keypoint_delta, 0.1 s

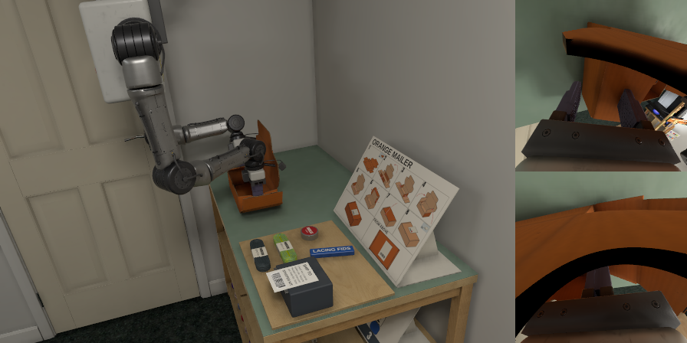R -68 654 1258, 1 100 1, 22 0 -97, 0. L -129 632 1491, 10 91 -41, 21 -42 -88, 60. Base. Camera 727, -4 41 91, 99 10 0

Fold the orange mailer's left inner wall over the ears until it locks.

R499508498499500504501500495 L506507475492524534497498514 B500500500
